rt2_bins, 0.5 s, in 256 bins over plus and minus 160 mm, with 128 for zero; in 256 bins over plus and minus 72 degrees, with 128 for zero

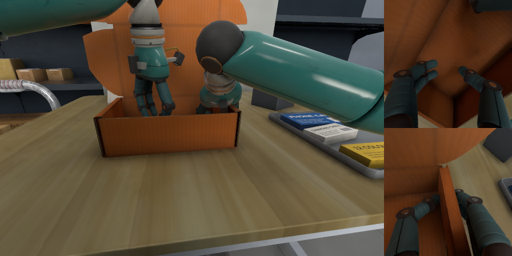R 627 -133 29, 70 -23 -68, -12 -97 20, 8, tips 0 -23 144, 12 3 148, -12 3 147. L 571 32 52, 16 0 -99, -81 -58 -13, 40, tips 0 29 146, 12 -28 146, -12 -28 146. Base. Head -6 22. Camera 182 -10 177, 92 -10 -37, -10 -99 0

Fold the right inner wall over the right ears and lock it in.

0 127 129 129 128 128 128 242 128 121 130 128 135 131 128 134 131 128 128 128 128 128 128 174 128 128 128 128 128 128 128 128 128 128 128 128 128 128
